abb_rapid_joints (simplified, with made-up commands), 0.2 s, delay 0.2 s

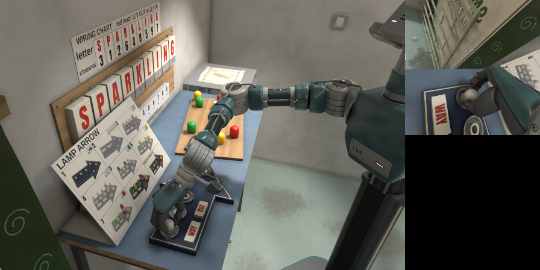R joints 79 42 -88 88 55 -57 47, 659 -142 61, 0 1 -100, 99 14 0, 19, tips 15 31 124, 24 64 125, 7 66 125, -10 41 57, -21 41 52. Torso joints 701. Base. Camera 840 417 758, -37 -75 -55, -90 43 3
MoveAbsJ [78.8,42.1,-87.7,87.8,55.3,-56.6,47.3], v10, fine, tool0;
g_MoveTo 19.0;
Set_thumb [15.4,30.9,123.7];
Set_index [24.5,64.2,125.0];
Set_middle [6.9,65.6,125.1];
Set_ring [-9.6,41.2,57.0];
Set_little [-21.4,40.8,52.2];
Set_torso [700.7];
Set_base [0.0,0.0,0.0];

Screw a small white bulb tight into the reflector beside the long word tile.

MoveAbsJ [78.2,29.5,-86.3,81.8,42.8,-89.5,95.7], v300, fine, tool0;
g_MoveTo 4.1;
Set_thumb [17.1,49.2,117.8];
Set_index [21.7,53.5,121.3];
Set_middle [6.1,53.6,120.4];
Set_ring [-10.6,42.2,56.0];
Set_little [-21.1,41.0,52.0];
Set_torso [699.5];
Set_base [-0.1,0.1,0.0];
